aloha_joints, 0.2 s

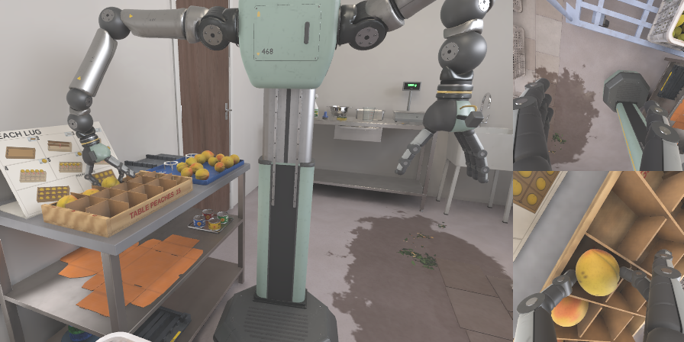R joints -30 98 -39 83 -30 28 -30, 170 -634 76, -14 25 -96, -46 84 28, 56, tips 0 -38 145, 23 84 143, 0 35 146, -23 88 141. L joints -44 131 17 120 -47 9 -125, 431 364 260, 0 0 -100, 0 -100 0, 126, tips 0 76 145, 23 -74 147, 0 -74 147, -23 -74 147. Torso joints 892. Base. Camera 1098 89 421, -95 -17 -27, -18 98 2
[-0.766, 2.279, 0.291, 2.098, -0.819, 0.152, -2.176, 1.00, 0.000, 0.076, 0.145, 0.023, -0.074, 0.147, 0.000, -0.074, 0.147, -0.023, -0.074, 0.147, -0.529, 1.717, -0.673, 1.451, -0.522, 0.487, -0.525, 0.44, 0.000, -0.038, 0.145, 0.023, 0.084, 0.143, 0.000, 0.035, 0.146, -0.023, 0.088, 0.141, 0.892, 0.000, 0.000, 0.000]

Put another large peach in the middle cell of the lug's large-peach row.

[-0.767, 2.280, 0.291, 2.097, -0.819, 0.152, -2.177, 1.00, 0.000, 0.076, 0.145, 0.023, -0.074, 0.147, 0.000, -0.074, 0.147, -0.023, -0.074, 0.147, -0.542, 1.681, -0.632, 1.434, -0.559, 0.463, -0.552, 0.33, 0.000, -0.025, 0.143, 0.023, 0.088, 0.140, 0.000, 0.016, 0.142, -0.023, 0.089, 0.140, 0.893, 0.000, 0.000, 0.000]
